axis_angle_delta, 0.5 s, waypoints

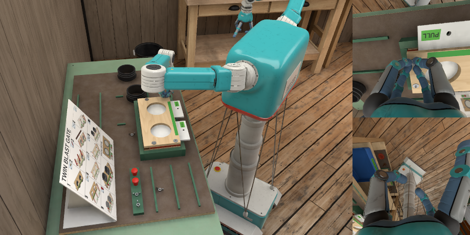R 288 -399 213, 0 0 -100, -99 11 0, 27, tips 0 -20 111, 96 0 108, 0 21 111, -95 0 110. L 402 227 105, 1 0 -100, -99 13 -1, 6, tips 0 13 123, 7 0 123, 0 -6 123, -15 0 123. Base. Camera -357 1322 1135, 40 -63 -67, -84 -55 2

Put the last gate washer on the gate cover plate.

right position: 0.0 0.0 0.0; gripper: 2.7; thumb: 0.0 -0.1 0.0; index: 0.0 0.0 0.0; middle: 0.0 0.0 0.0; ring: -0.2 0.0 -0.2
left position: 0.0 -0.1 -0.7; gripper: 0.0; thumb: 0.0 -0.7 -0.3; index: -1.1 0.0 -0.6; middle: 0.0 1.0 -0.6; ring: 1.0 0.0 -0.5
base: 0.0 0.0 0.0
